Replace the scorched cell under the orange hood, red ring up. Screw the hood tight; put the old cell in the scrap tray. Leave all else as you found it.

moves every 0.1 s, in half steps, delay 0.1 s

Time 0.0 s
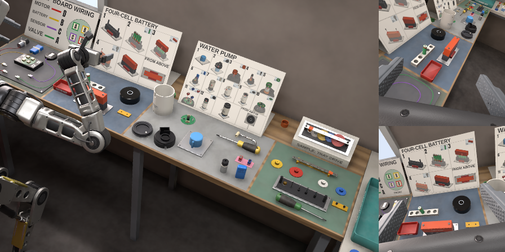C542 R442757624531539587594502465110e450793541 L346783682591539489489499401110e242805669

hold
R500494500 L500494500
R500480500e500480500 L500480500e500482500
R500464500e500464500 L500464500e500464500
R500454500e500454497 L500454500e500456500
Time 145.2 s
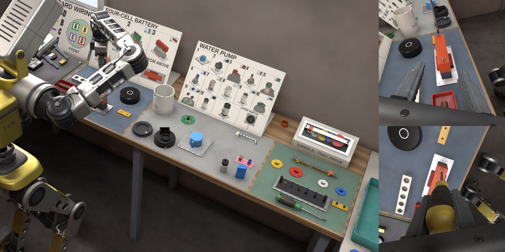C542 R442791648500600500518500402029e478737585 L397809672579542455440537429050e297806656

R501500498500382500500
R500502500500382500500e504512501
R501502498500382500500
R501500498500382500500
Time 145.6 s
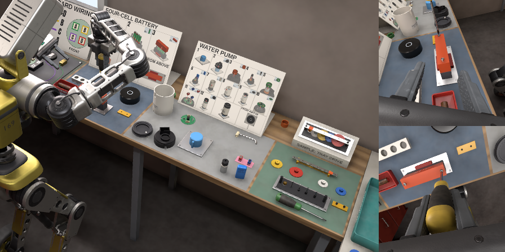C542 R442792648500600500588500452029e480741586 L397810672579542455440537429050e297806656

R502500501500382500500
R502500501500382500500
R502500501500380500500
R501500498500380500500
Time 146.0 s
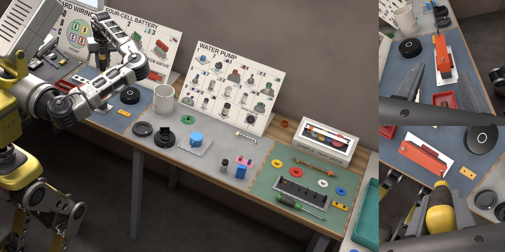C542 R443792648500600500592500539029e481745587 L397810672579542455440537429050e297806656

R502500501500382500500
R502500501500382500500e500508503
R500502503499382502500
R499500502500382500500
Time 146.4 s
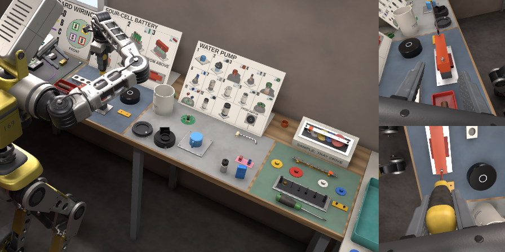C542 R443792648500600500527500596029e481748588 L397810672579542455440537429050e297806656

R499500502500382500500
R499500502500382500500
R499502502500380500500
R499500502500382500500
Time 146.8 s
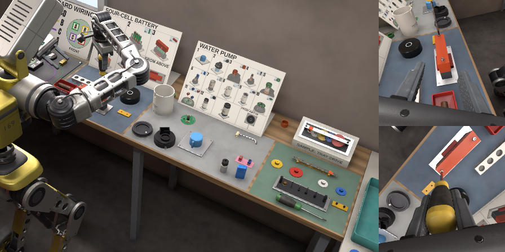C542 R443792648500600500442500582029e481751589 L397810672579542455440537429050e297806656

R498500499500396500500
R500502500500416500500e500500500
R500506500500452500500
R499510502500492500500
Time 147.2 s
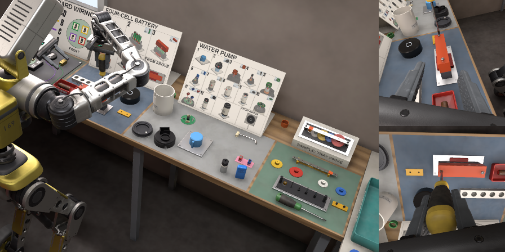C542 R443792648500600500402500517029e481753589 L397810672579542455440537429050e297806656

R500508500500546500500
R501506498500594500500
R501506498500616500500
R501506498499620502500
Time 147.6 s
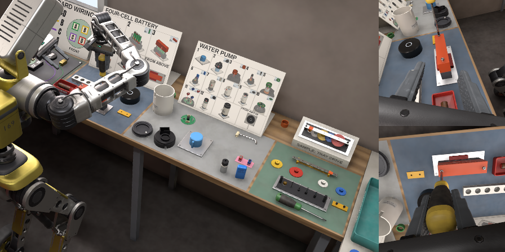C542 R443793648500600500410500544029e481752589 L397810672579542455440537429050e297806656

R501506498499620502500
R500506497499620502500
R500506497500622500500
R498506499500622500500e501484493
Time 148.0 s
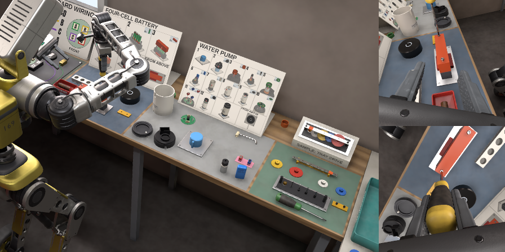C542 R443793648500600500478500598029e481751588 L397810672579542455440537429050e297806656

R498506499499620502500
R498506499499620502500
R498506499500620500500
R498506499500620500500
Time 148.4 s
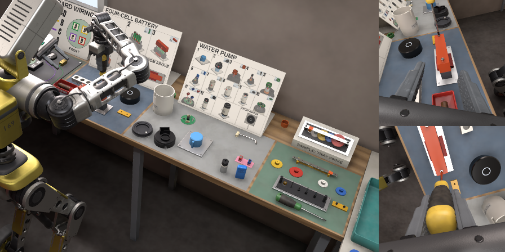C542 R443793648500600500563500578029e481747588 L397810672579542455440537429050e297806656

R498506499502622501500
R498506499502622501500
R499506502500620500500e495482496
R499506502499620502500
